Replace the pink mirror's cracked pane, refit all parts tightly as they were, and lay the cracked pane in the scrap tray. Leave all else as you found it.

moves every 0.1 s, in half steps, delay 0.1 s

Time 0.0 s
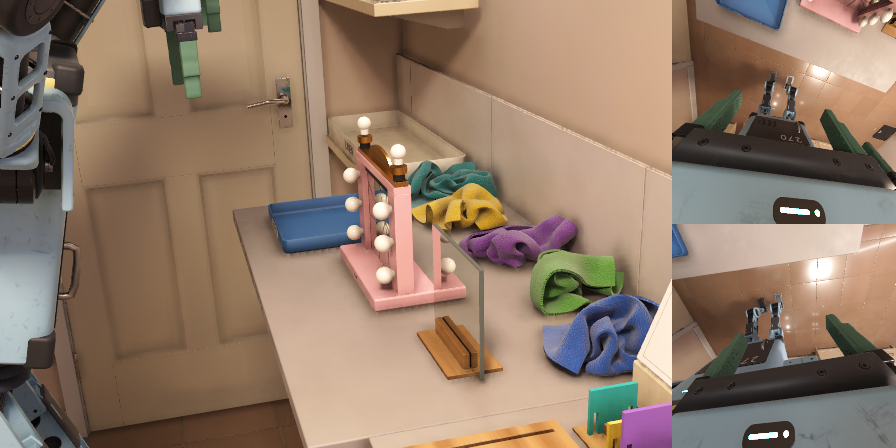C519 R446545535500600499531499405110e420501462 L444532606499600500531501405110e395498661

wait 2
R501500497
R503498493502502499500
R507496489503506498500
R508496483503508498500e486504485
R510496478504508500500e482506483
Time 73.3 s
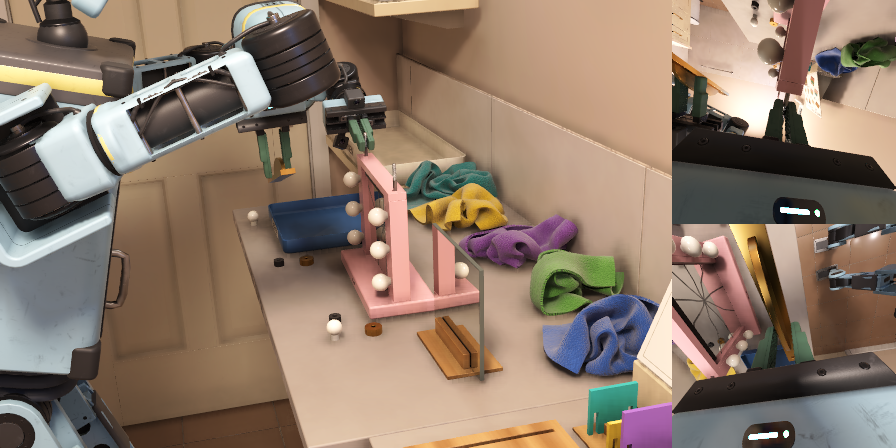C519 R470590581503600503402503482021e484532505 L507587606516533407599499517006e428561689

hold
hold
hold
L500504500500500500528
hold
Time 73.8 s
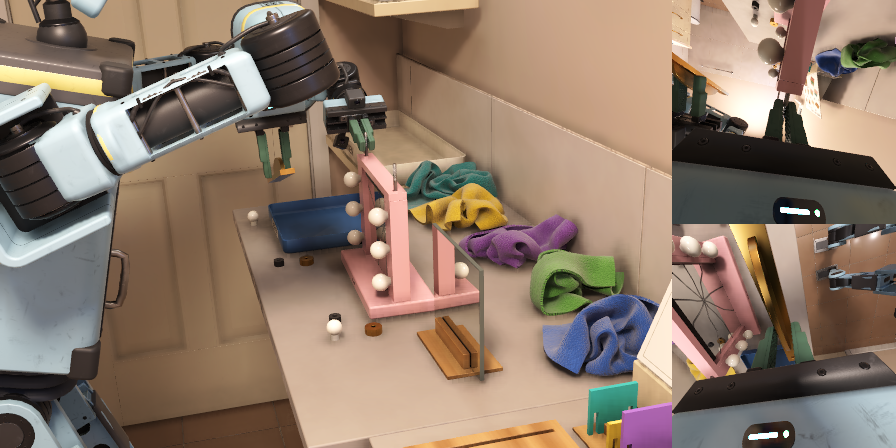C519 R470590581503600503402503482021e484532505 L507587606516533407599500517006e429561689

hold
hold
hold
hold
R500512500501500502500 L497496511500500500503
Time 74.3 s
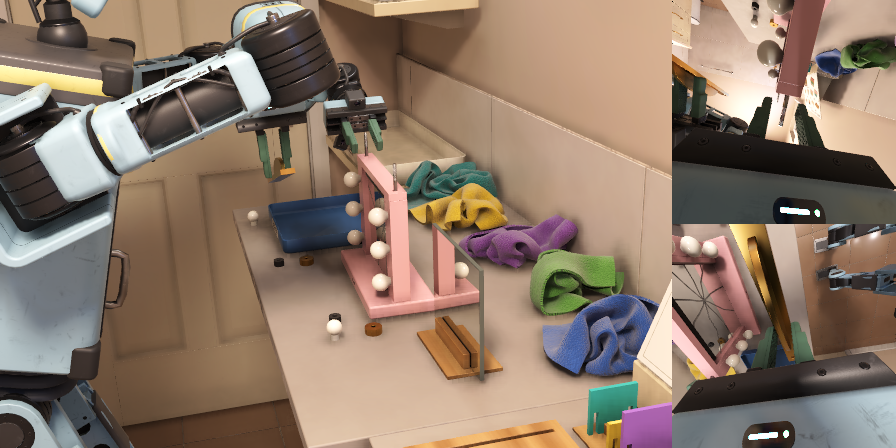C519 R470590581503600503402503482021e484532505 L507588606516533407599500517034e429562689

R500534500504500502500 L493488535
R499554498509502504500 L487484555509504499504e478478514
R501568497517502504500 L478486563524512497500e483460511
R502574496522502505500 L470490561542522492500e490446504
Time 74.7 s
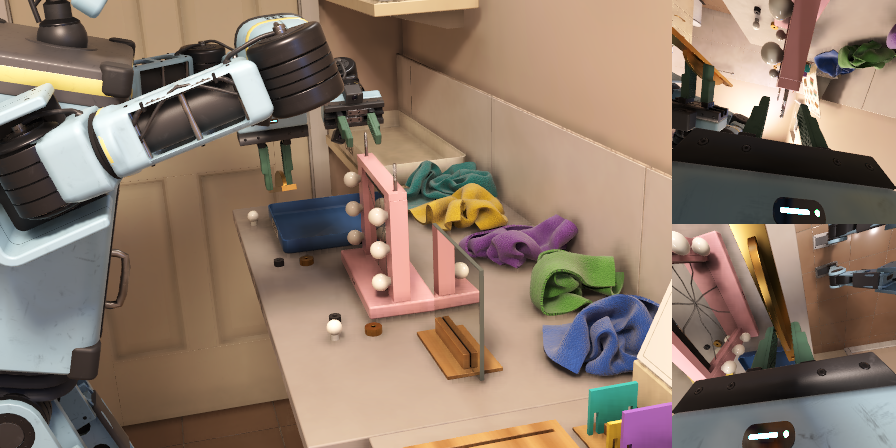C519 R470598581501600509401503483021e486539501 L505585615514538409599498514040e425557691

R500576496523502507500 L464500560562530490500e497434495
R500572496523502507500 L462498564574536487500e503424486
R500576496523502507500 L460502565581540487500e504424481
R500578496520500506500 L460502568583542486503e502430480
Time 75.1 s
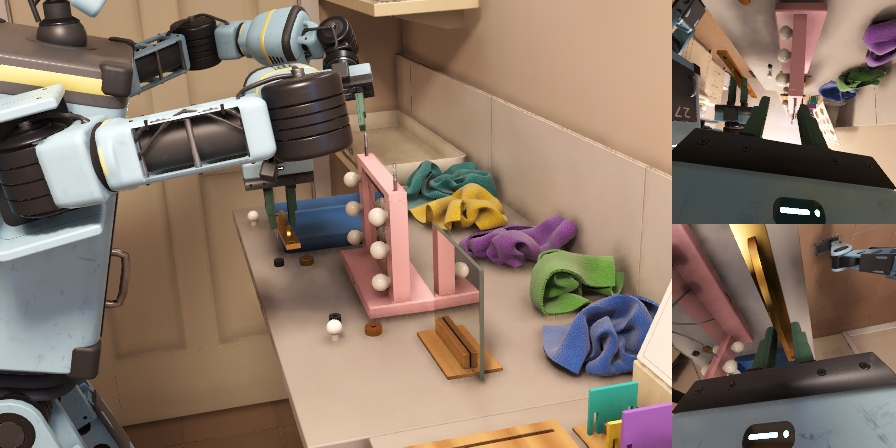C519 R471613581497597524401501485021e488549494 L498584627502570429599489492040e424546690

R501578497514500503500 L463494573583540486500e496434482
R500574500508500502500 L467492568577536487500e490444485
R500572500 L472494560564530488500e488454489
R500556500 L481492541541520493500e487470494
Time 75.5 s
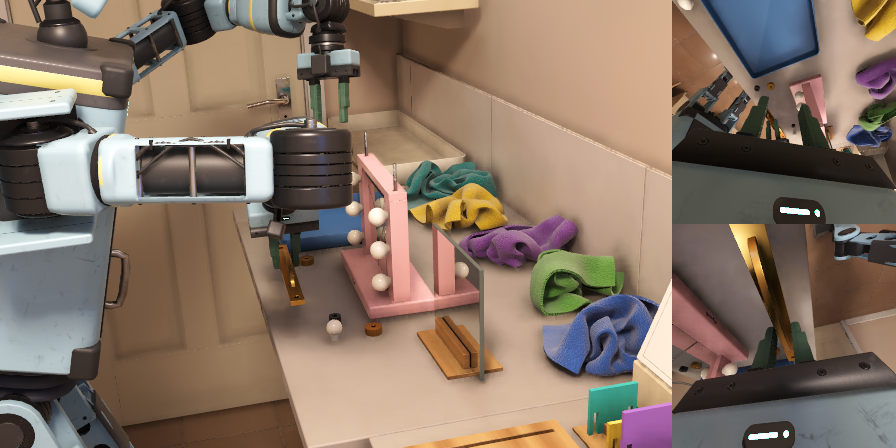C519 R471631580494594535401499486021e488563488 L490584643498598481591494458043e423532687

R499538498 L490498518518510498500
R503520501 L498498504504502500500
R499520498 L500506500501500502500
R500510500
